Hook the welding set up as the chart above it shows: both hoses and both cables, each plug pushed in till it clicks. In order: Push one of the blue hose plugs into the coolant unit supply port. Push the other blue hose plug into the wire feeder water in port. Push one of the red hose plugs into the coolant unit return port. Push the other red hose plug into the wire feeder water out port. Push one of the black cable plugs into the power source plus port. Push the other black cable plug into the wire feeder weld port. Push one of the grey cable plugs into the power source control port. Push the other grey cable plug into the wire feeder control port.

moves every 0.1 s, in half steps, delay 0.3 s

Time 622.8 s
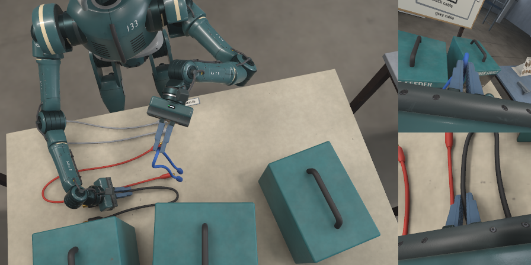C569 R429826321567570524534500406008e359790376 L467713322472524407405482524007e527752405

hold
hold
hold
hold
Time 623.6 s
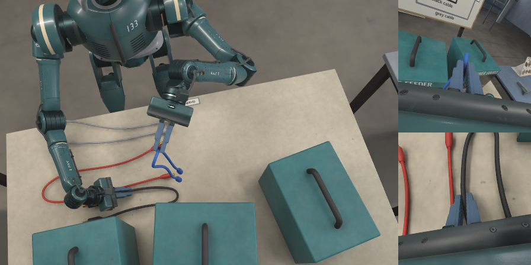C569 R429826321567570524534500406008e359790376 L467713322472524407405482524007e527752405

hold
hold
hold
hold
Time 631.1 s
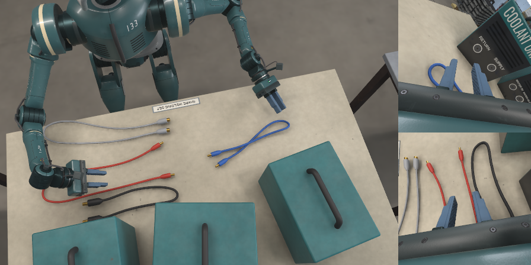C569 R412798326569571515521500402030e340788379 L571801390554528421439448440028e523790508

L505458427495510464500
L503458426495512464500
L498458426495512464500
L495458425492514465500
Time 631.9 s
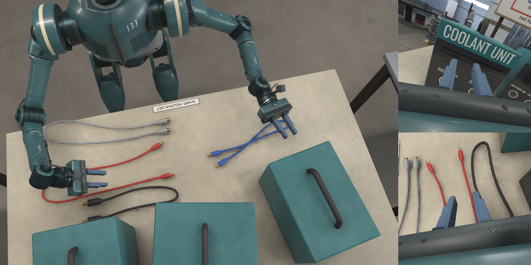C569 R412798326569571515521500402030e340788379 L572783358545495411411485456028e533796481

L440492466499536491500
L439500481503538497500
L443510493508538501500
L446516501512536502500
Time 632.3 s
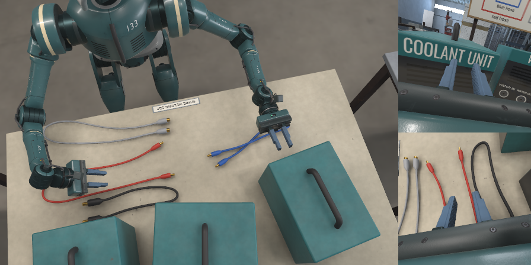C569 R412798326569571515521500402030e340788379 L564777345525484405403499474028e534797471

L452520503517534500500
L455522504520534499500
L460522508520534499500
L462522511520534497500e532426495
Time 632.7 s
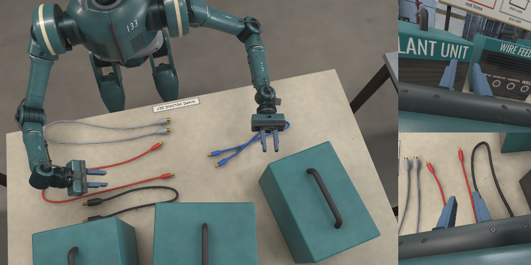C569 R412798326569571515521500402030e340788379 L552779344499490400400500501028e541788473

L465522512521532495500
L469522514522532493500
L469524514523532492500
L470526516521530491500
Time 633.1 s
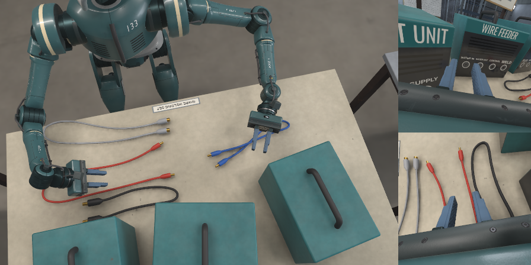C569 R412798326569571515521500402030e340788379 L543783345475505403403500525028e548774473

L472526517521530489500
L474528518521530489500
L476526518522530487500
L473526520520530486500
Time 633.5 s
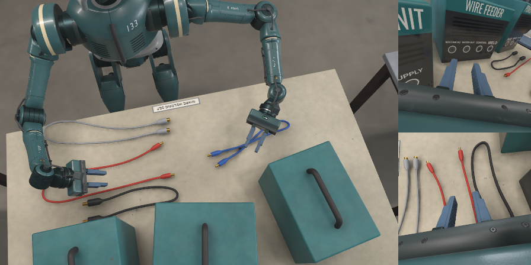C569 R412798326569571515521500402030e340788379 L537788348455521413411500546028e551764470

L475524520519530484500
L476526518519530484500
L478528519517530483500
L476528518515530482500
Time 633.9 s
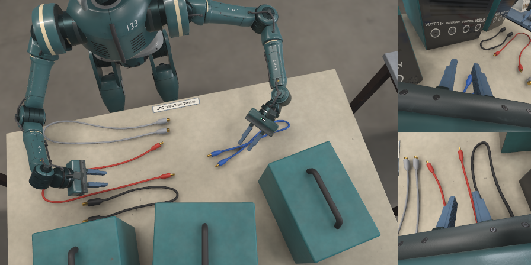C569 R412798326569571515521500402030e340788379 L531794352441538429423500564028e551763466

L476528518516530480500
L476528518514530480500
L476532518512530479500
L476536518512530479500
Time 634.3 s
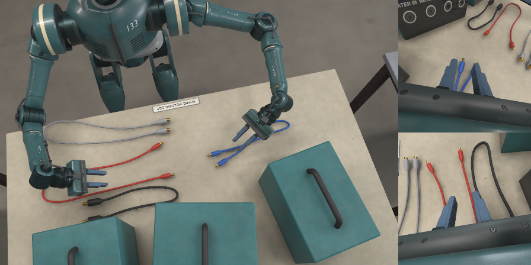C569 R412798326569571515521500402030e340788379 L526800356433554449439500579028e551766460

L475542514510526480500
L474548507508518486500
L480538503504512491500
L494516500501504496500
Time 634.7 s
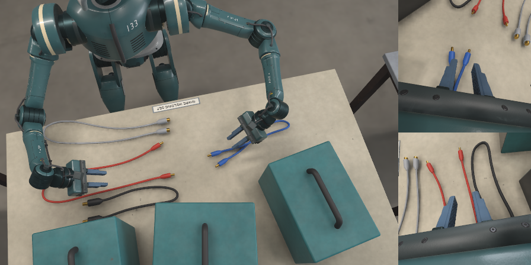C569 R412798326569571515521500402030e340788379 L521806360433568468457500590028e550768453

hold
L500500500
hold
L487512495500502500500
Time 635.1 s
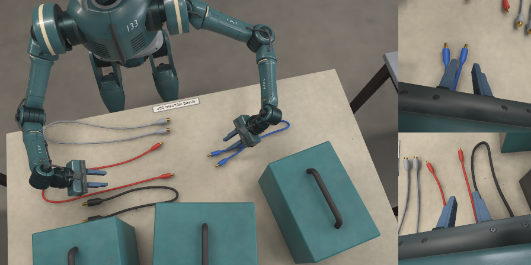C569 R412798326569571515521500402030e340788379 L517813360435572475464500593028e548770449

L472526489500506500500
L461538485499508502500
L460540482499506502500
L466538487500504500500
L476534491
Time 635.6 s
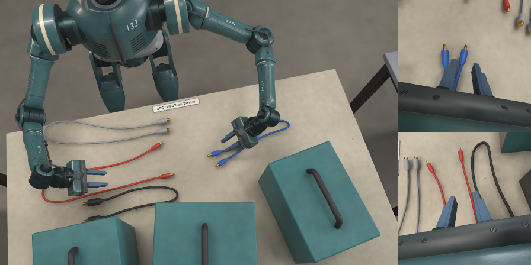C569 R412798326569571515521500402030e340788379 L515815359435572476465500594028e547772448

L483532494
L487530495
L493520497
L496508499
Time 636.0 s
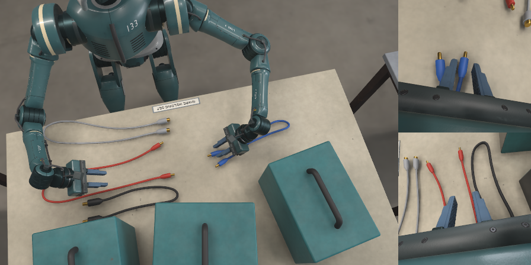C569 R412798326569571515521500402030e340788379 L508823356434572478469500595028e544777444

hold
L500502500500500500472
hold
L499502502
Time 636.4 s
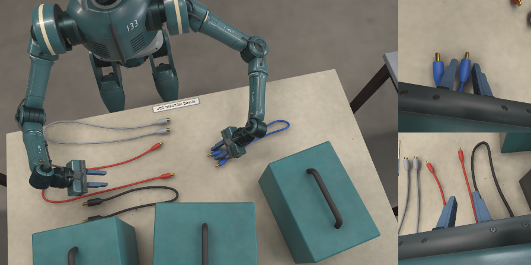C569 R412798326569571515521500402030e340788379 L506827356434572478469500595028e543778443

hold
hold
hold
L508474501502498501500
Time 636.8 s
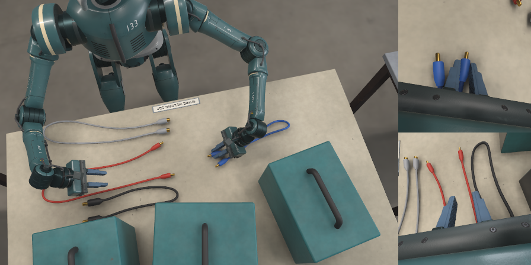C569 R412798326569571515521500402030e340788379 L506827356434572478469500595016e543778443

L521448502502494501500
L535440492498482499500
L542454486498468499500
L542472480500462500500
L538484478499462502500
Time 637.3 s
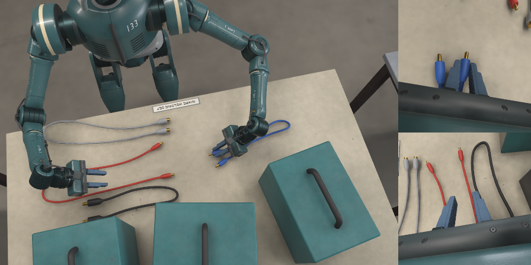C569 R412798326569571515521500402030e340788379 L509821356435572476466500594016e546775445

L539490476499462502500
L540492479500462500500
L540494479500460500500
L540494481498460499500
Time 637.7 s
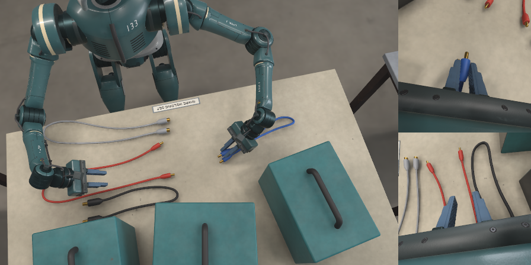C569 R412798326569571515521500402030e340788379 L516815352441571462445500583016e547772449

L540494481498462499500
L540492481498462499500
L541492484500460500500
L540492485500460500500
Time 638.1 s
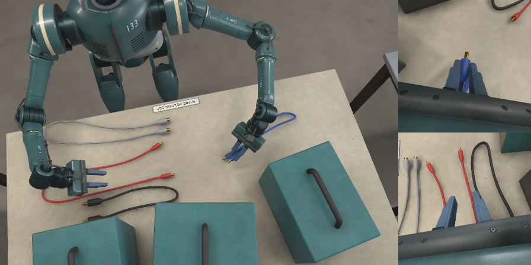C569 R412798326569571515521500402030e340788379 L524814348454571446424499565016e549770453

L539492487500462500500
L540494490501462498500
L542492492499460497500
L540494496498460499500
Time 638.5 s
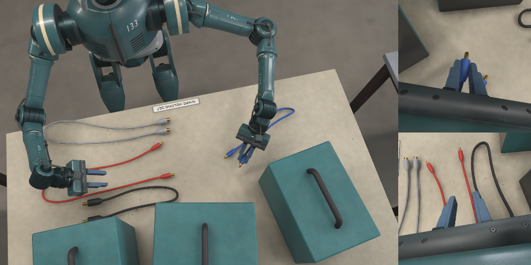C569 R412798326569571515521500402030e340788379 L533812344471570435409499541016e550767455

L538494502500460500500
L538494508500460500500
L534492517500460500500
L532492527500462500500
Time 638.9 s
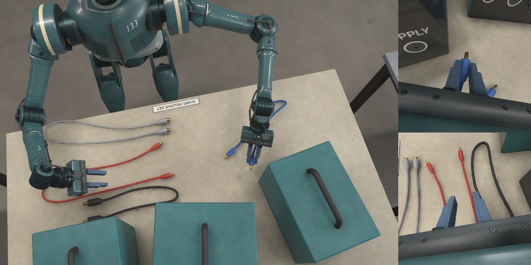C569 R412798326569571515521500402030e340788379 L541811342490570429401500515016e551765456

L534494535498460499500
L535498533498462499500
L533506509500470500500e501498498
L530514484500480500500
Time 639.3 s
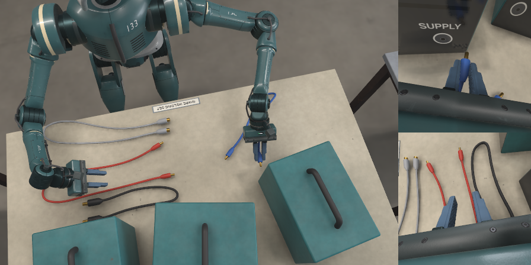C569 R412798326569571515521500402030e340788379 L548809346509570429401500487016e551763460

R501500498 L517512479500490500500
hold
hold
hold
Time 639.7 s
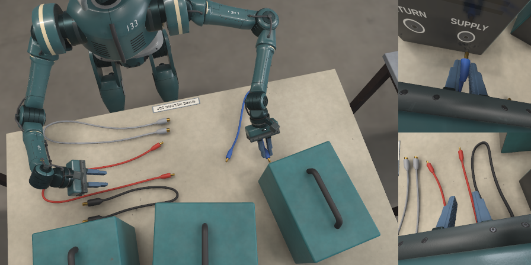C569 R412798326569571515521500402030e340789379 L555810348524569432406500466016e551763460

hold
L509498487498498499500
L516498474496496499500
L513498473496496499500
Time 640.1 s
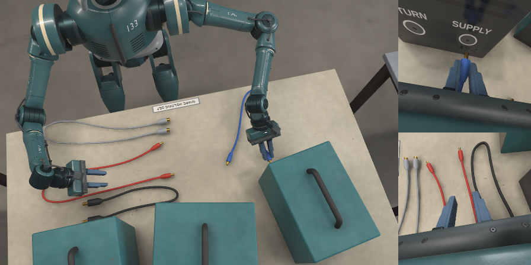C569 R412798326569571515521500402030e340788379 L556811347525569433406500465016e551764458

L507500481
L504498489
L504500491
L504500489
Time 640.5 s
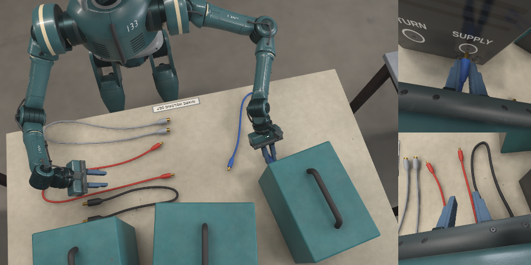C569 R412798326569571515521500402030e340788379 L558811342527568432407500463016e550767455

L505500487
hold
hold
L504502495
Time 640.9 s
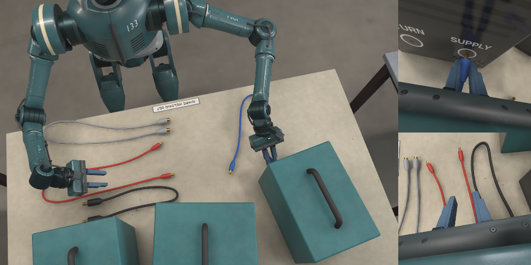C569 R412798326569571515521500402030e340788379 L559811340527568432407500463016e550767453

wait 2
L507502488
L509502478
L510502474
L513502473
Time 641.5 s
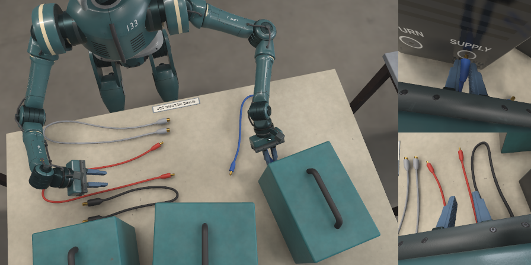C569 R412798326569571515521500402030e340788379 L559811339527568432407500463016e549768452

L512502475
L509502482
L507502488
L504502495
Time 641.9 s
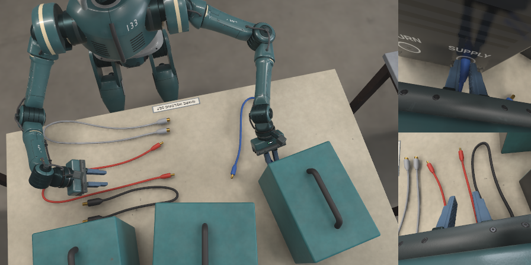C569 R412797326569571514521500402030e341788379 L560811338527569433407500463016e549769450

L503502499
L499502502
hold
hold
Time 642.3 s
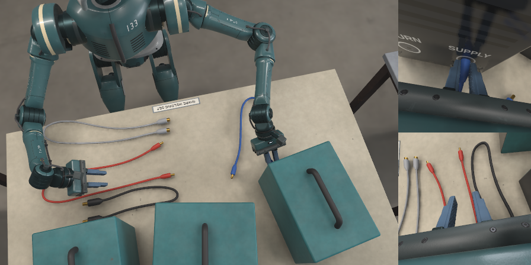C569 R412798326569571515521500402030e340788379 L560811338527569432407500463016e549769450

hold
L499502502500500500515
hold
hold
hold
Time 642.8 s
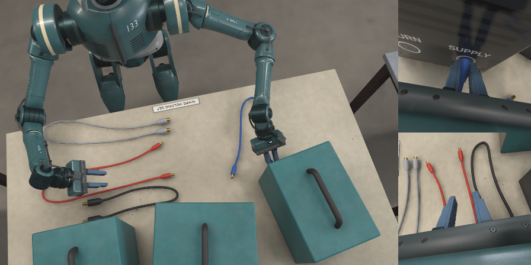C569 R412798326569571515521500402030e340788379 L560811338527568432407500463016e549769451

hold
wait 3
L498488506
L494468517
L487452523500504500500
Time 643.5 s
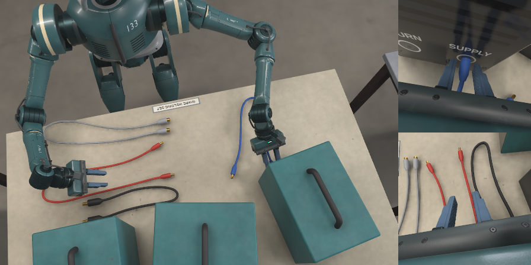C569 R412798326569571515521500402030e340788379 L560811338527568432407500463031e549769451

L479448520500508500500
L471462504500518500500
L466484483500528500500
L462502470499534502497
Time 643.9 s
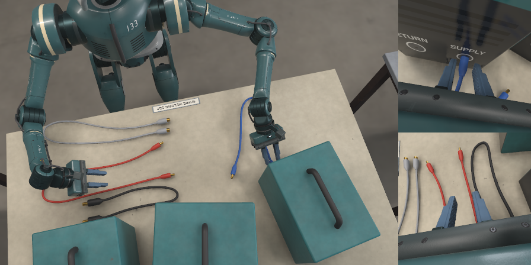C569 R412798326569571515521500402030e340788379 L558804341526568431406500465031e550766454

L460510470499536502500
L457514483500536500500
L454514502500536500500
L450514519500536500500
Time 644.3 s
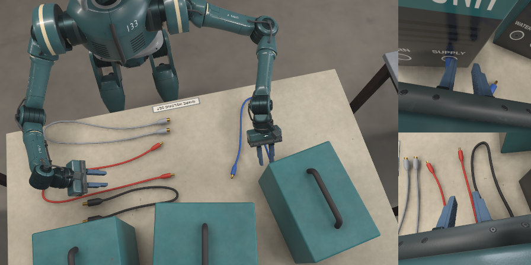C569 R412798326569571515521500402030e340788379 L551801338512568427401500484028e551764454

L447512537499536502500
L443516549499536502500
L441524552500536500500
L448534540500530500500
